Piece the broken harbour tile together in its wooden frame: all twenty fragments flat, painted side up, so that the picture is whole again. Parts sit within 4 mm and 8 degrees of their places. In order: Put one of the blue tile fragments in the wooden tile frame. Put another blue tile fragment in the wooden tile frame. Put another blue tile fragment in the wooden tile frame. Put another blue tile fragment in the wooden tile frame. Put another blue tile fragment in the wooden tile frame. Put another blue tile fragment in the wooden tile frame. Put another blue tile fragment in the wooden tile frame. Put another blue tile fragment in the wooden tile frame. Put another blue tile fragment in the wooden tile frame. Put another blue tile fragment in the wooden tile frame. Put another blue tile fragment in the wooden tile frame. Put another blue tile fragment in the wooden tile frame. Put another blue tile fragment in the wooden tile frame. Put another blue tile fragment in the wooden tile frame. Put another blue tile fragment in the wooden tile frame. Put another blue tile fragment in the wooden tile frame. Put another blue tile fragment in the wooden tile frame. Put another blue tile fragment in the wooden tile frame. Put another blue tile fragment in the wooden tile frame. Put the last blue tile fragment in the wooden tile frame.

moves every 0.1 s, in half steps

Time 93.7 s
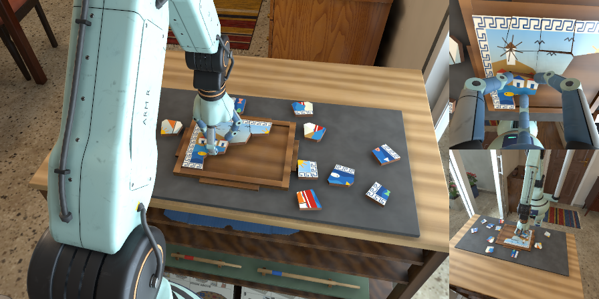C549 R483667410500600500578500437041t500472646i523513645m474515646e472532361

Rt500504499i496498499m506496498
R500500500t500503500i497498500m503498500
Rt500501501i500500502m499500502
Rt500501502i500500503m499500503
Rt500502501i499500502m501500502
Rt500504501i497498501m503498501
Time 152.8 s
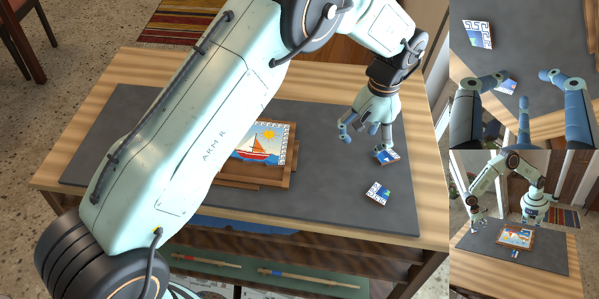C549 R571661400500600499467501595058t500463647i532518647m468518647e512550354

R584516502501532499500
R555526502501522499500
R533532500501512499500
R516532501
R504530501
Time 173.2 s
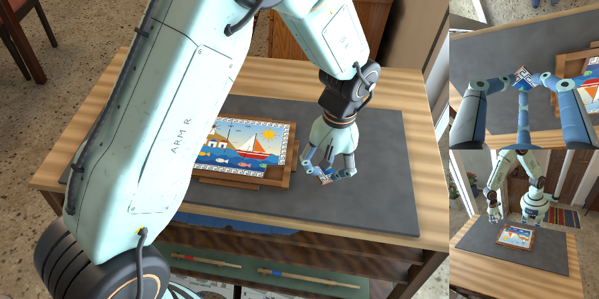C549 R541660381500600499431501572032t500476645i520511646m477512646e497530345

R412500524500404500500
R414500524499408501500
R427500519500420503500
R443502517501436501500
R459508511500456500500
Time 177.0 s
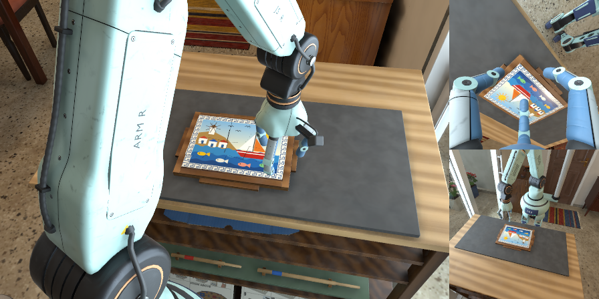C549 R517647381500600501400500491074t500455647i539522647m461523647e479518336

R508456456
R507464457497502500500
R507470460
R507476466500502500500
R505484472500502500500
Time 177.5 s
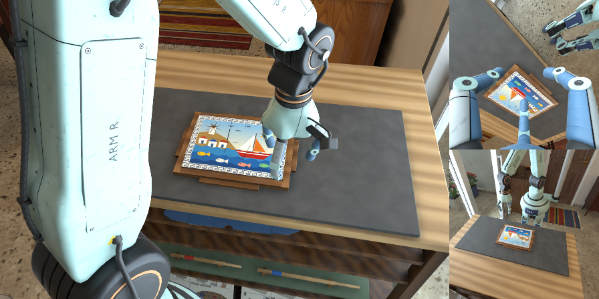C549 R519637370500600501400500493074t500455647i539522647m461523647e473513326

R504492481
R502498489
R503500494
hold
hold
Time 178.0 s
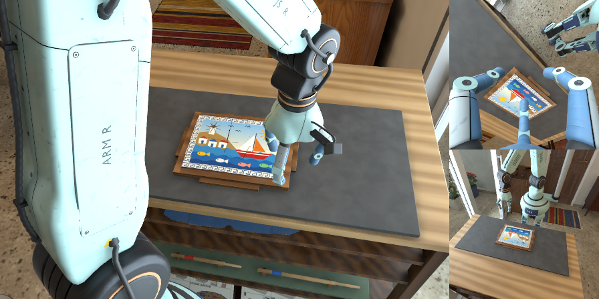C549 R520636367500600500400500493074t500455647i539522647m461523647e473513324

hold
hold
hold
hold
hold
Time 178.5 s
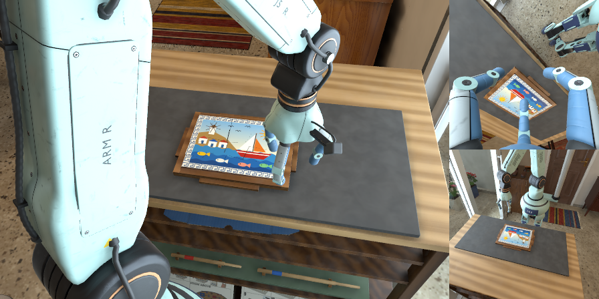C549 R520636367500600500400500493074t500455647i539522647m461523647e473513324

hold
hold
hold
hold
hold
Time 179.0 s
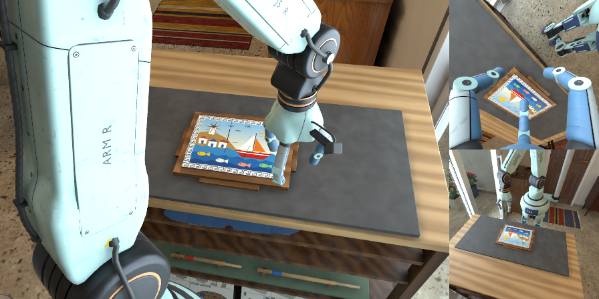C549 R520636367500600500400500493074t500455647i539522647m461523647e473513324

done
